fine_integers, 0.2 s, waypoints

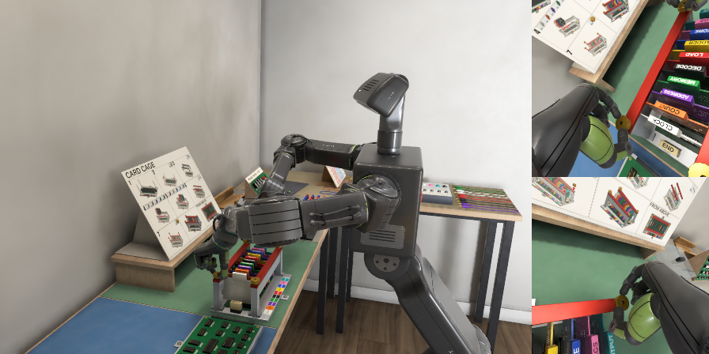R 445 -52 107, 0 2 -100, 84 -55 -1, 10, tips 16 30 107, 18 64 108, 6 44 64, -10 41 57, -22 42 52. L 445 202 107, 0 0 -100, -83 55 0, 9, tips 18 -30 107, 18 -64 109, 6 -44 64, -10 -41 57, -22 -41 51. Base. Camera -9 1269 702, 27 -93 -26, -96 -29 2
44505,-5220,10652,-27507,-14847,-61,978,1617,2950,10731,1820,6421,10835,650,4436,6382,-1017,4118,5670,-2175,4182,5167,44482,20242,10693,-14856,27632,-31,894,1788,-3005,10707,1782,-6378,10892,627,-4420,6365,-958,-4091,5725,-2152,-4074,5147,0,0,0

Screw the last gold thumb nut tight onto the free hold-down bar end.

44471,-5309,10640,-27573,-14762,-40,0,2254,5452,9167,2289,4046,9270,650,4456,6342,-1017,4318,5570,-2146,4197,5114,44280,20010,10617,-12123,28858,10,0,1954,-5347,9308,2260,-3997,9194,626,-4498,6316,-1008,-4198,5641,-2123,-4086,5106,5,-1,3
